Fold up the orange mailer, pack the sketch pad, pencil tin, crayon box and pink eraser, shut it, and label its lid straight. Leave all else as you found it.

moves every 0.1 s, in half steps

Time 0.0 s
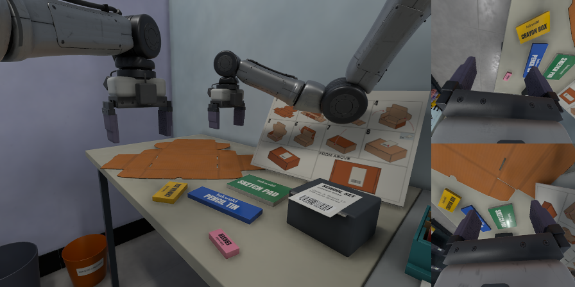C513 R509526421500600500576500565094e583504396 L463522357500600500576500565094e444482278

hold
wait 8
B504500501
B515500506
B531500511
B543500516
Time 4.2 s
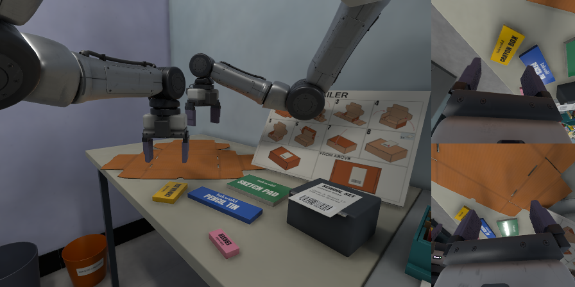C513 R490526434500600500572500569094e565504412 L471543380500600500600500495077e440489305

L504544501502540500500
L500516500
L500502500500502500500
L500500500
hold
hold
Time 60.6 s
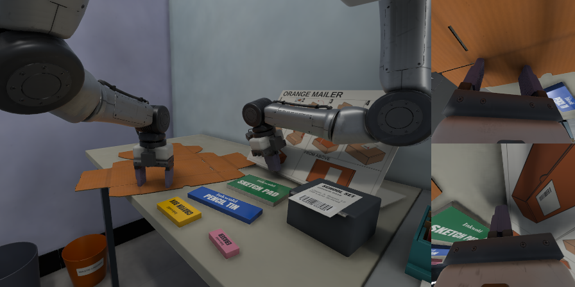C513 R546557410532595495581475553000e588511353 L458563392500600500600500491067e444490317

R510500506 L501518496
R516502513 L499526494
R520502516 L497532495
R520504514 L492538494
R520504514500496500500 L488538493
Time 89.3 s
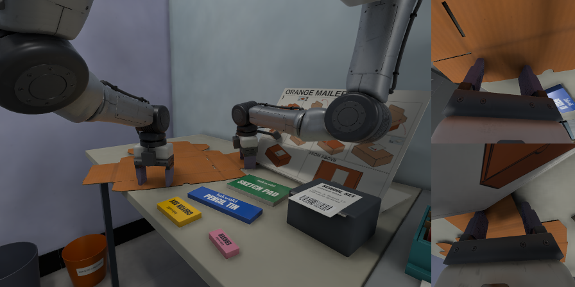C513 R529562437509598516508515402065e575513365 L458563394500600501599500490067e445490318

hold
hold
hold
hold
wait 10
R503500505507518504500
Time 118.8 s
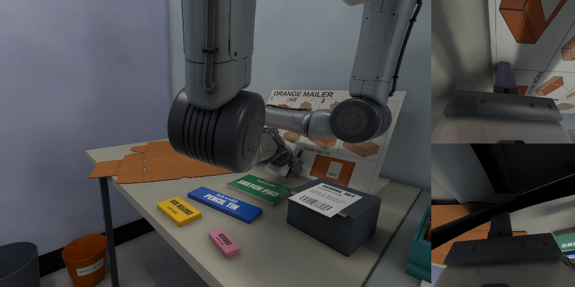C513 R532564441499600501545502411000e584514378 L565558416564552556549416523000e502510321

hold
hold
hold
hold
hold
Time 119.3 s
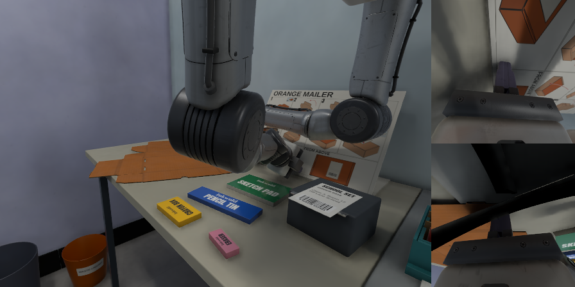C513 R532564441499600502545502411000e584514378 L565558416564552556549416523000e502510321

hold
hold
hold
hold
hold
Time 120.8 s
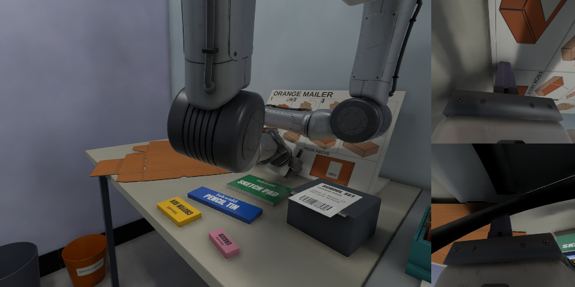C513 R532564441498600502545503411000e585514378 L565558416564552556549416523000e502510321

hold
hold
hold
hold
hold
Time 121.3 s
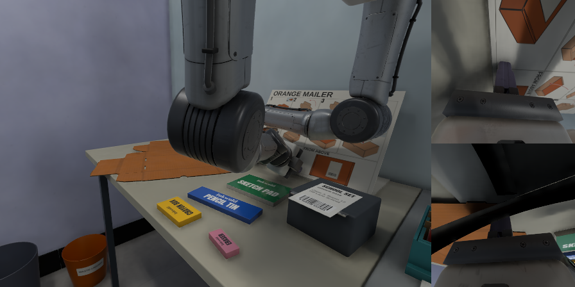C513 R532564442498600502545503411000e585514378 L565558416564552556549416523000e502510321

hold
hold
hold
hold
hold
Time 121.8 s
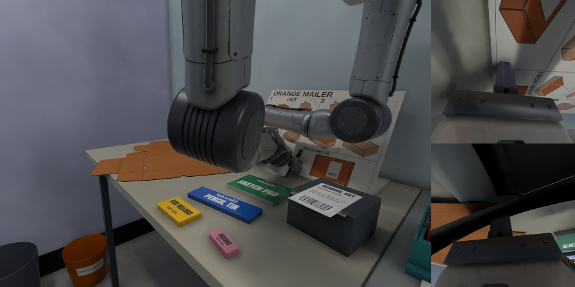C513 R532564442498600502545503411000e585514378 L565558416564552556549416523000e502510321

hold
hold
hold
hold
hold
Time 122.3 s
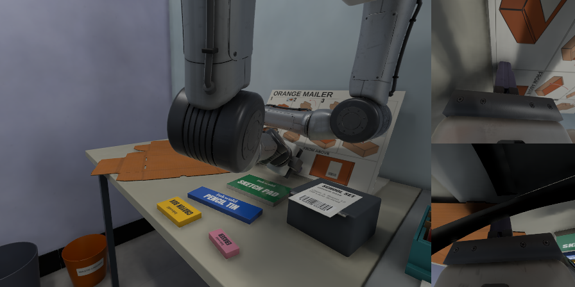C513 R532564442498600502545503411000e585514378 L565558416564552556549416523000e502510321

hold
hold
hold
hold
hold
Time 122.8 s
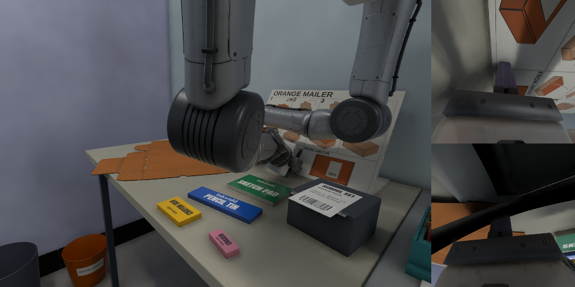C513 R532564442498600503545503411000e585514378 L565558416564552556549416523000e502510321

hold
hold
hold
hold
hold
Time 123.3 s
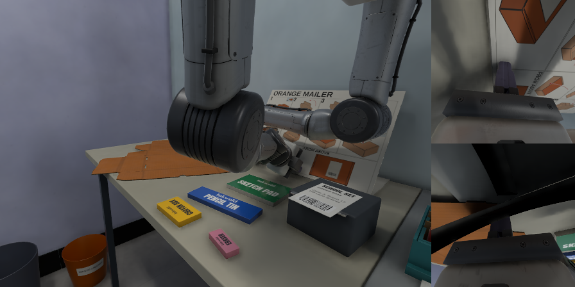C513 R532563442498600503545503411000e585514378 L565558416564552556549416523000e502510321

hold
hold
hold
hold
hold
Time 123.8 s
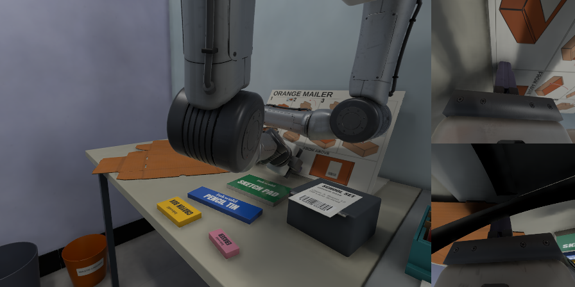C513 R532563442498600503545503411000e585514378 L565558416564552556549416523000e502510321

hold
hold
hold
R499490537 L544518510
R498488540 L545516507
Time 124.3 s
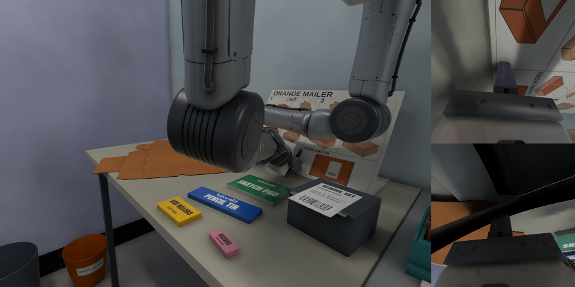C513 R532563442499600502545503411000e584514378 L565558416564552556549416523000e502510321

R494486543 L547516507
R493486545 L550516504
R492484549 L550516504
R490482550 L552516503
hold
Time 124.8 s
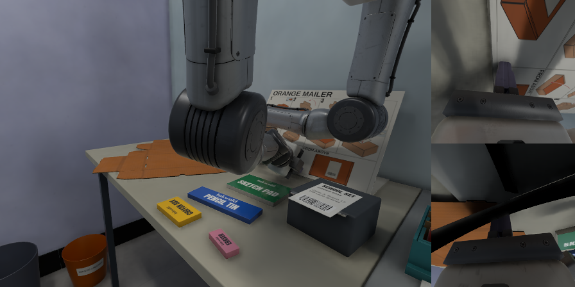C513 R532563442499600501544501410000e583514379 L565558415564552557549416523000e503510320

hold
hold
hold
hold
hold
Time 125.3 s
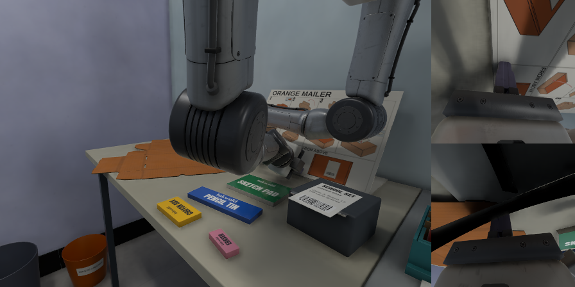C513 R531563443499600501544501410000e583514380 L565558415564552557549416523000e503510320

hold
hold
hold
hold
hold
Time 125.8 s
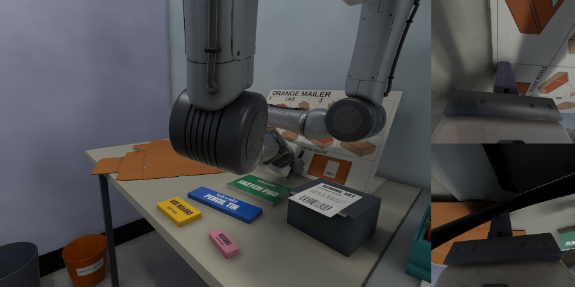C513 R531563443498600501545502411000e583514380 L565558415564553556549416523000e503510320

hold
hold
hold
R502488534 L537510507
R504490526 L530506503
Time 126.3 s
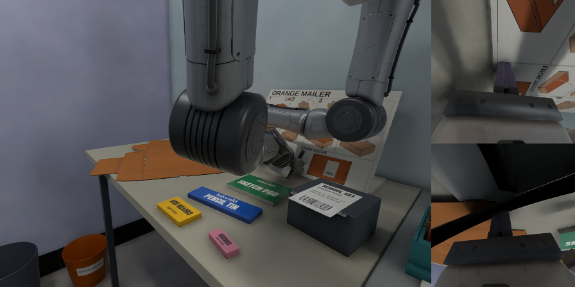C513 R530563443498600502545503411000e583514379 L566558414564552556549416523000e503511320

R506494517 L520502499
R508496508 L511498493
R508498500 L500494492498500500500
R508502490 L488492493
R502506485 L484496494
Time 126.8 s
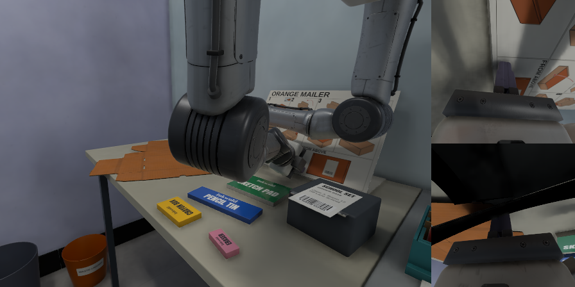C513 R532563442497600506546507412000e584514376 L565557412564553556549416524000e502512316

R500504490 L491500496
hold
R500500502
hold
hold
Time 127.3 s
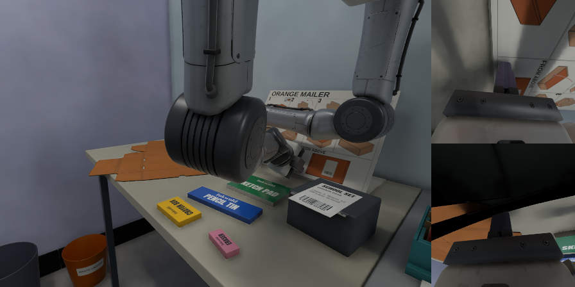C513 R532563441497600506546507412000e585514375 L565557412564553556549416524000e501512315

R498500500
R499500502 L500502500
R499502502
hold
hold
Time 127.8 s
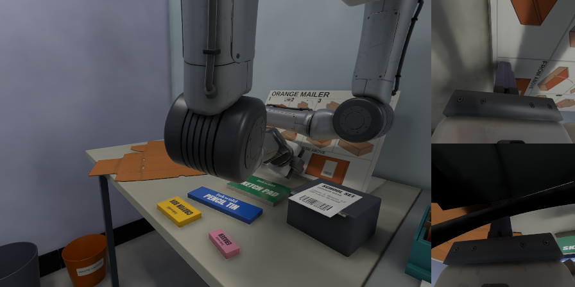C513 R531563442497600506546507412000e584514375 L565557412564553556549416524000e501512315

hold
hold
R500500500
hold
hold
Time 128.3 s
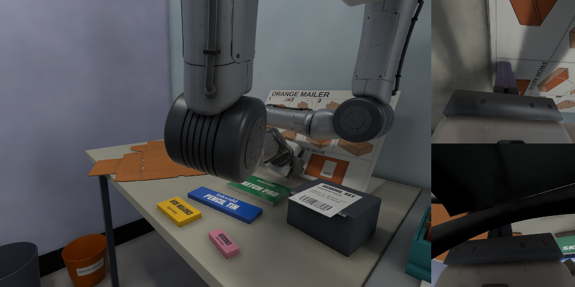C513 R532563442497600506546507412000e585514375 L565557412564553556549416524000e501512315

hold
hold
hold
hold
hold
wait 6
